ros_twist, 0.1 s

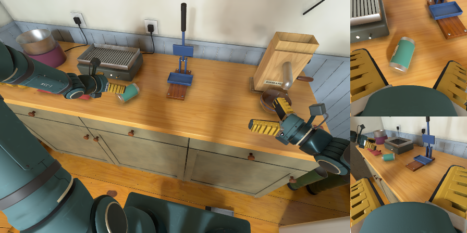R 447 -174 262, 62 78 -7, 79 -61 6, 87. L 566 400 170, 81 -22 -54, -34 -93 -13, 87. Camera 83 16 640, 60 13 -79, 22 -98 0

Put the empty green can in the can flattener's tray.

right_twist: {linear: {x: 0.000, y: 0.000, z: 0.000}, angular: {x: 0.00, y: 0.00, z: 0.00}}
right_gripper: {position: 0.087}
left_twist: {linear: {x: 0.083, y: 0.005, z: -0.096}, angular: {x: 0.42, y: 0.44, z: -0.28}}
left_gripper: {position: 0.087}
